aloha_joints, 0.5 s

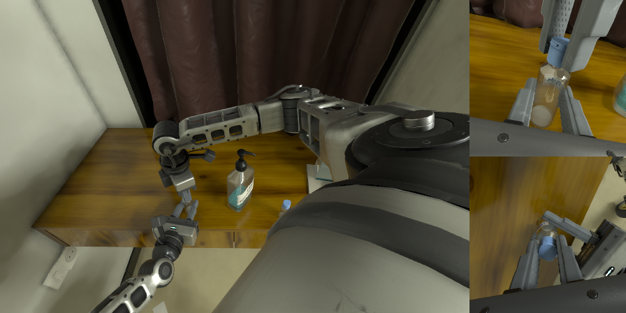R joints 59 47 -79 102 -113 83 -19, 420 -208 855, 0 0 -100, -95 30 0, 21. L joints 40 -1 -99 58 90 25 142, 423 -212 797, 52 -84 -17, -85 -53 0, 29. Torso joints 462. Base. Head -48 45. Camera 94 -60 1338, 47 -52 -71, -74 -67 0
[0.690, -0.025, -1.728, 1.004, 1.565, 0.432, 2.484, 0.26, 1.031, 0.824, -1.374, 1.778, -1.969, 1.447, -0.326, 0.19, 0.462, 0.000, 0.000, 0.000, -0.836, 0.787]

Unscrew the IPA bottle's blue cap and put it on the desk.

[0.691, -0.024, -1.730, 1.005, 1.563, 0.433, 2.487, 0.21, 1.120, 0.836, -1.487, 1.775, -1.913, 1.384, -1.327, 0.10, 0.462, 0.000, 0.000, 0.000, -0.836, 0.787]
